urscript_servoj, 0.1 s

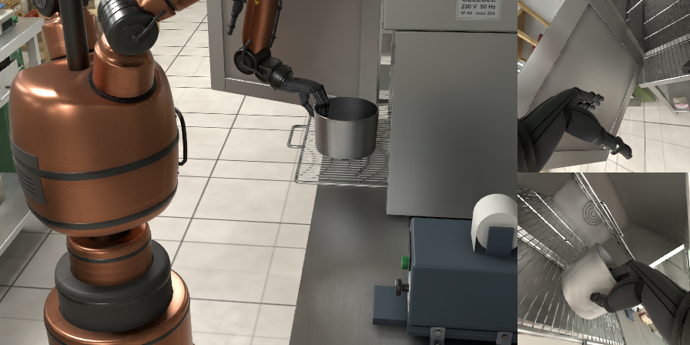R joints 14 50 -1 128 55 -80 -11, 415 -362 66, 16 -40 -90, 38 -82 43, 3, tips 13 28 104, 20 44 104, 3 44 104, -10 45 101. L joints -84 54 -60 122 45 9 -5, 427 -49 207, 0 0 -100, -100 0 0, 81, tips 13 10 103, 18 -89 104, 3 -89 105, -11 -90 102. Torso joints 310. Camera -740 -1705 822, 52 72 -46, 80 -60 -2
servoj([0.2402, 0.8800, -0.0090, 2.2410, 0.9569, -1.4007, -0.1836]) # right
rq_move(245) # right
set_thumb([0.013, 0.028, 0.104]) # right
set_index([0.020, 0.044, 0.104]) # right
set_middle([0.003, 0.044, 0.104]) # right
set_ring([-0.010, 0.045, 0.101]) # right
servoj([-1.4670, 0.9429, -1.0477, 2.1255, 0.7829, 0.1504, -0.0835]) # left
rq_move(0) # left
set_thumb([0.013, 0.010, 0.103]) # left
set_index([0.018, -0.089, 0.104]) # left
set_middle([0.003, -0.089, 0.105]) # left
set_ring([-0.011, -0.090, 0.102]) # left
set_torso([0.310])

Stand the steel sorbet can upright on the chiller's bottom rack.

servoj([0.2382, 0.8831, -0.0099, 2.2404, 0.9583, -1.4044, -0.1838]) # right
rq_move(161) # right
set_thumb([0.012, 0.014, 0.104]) # right
set_index([0.020, 0.062, 0.105]) # right
set_middle([0.003, 0.062, 0.105]) # right
set_ring([-0.010, 0.058, 0.102]) # right
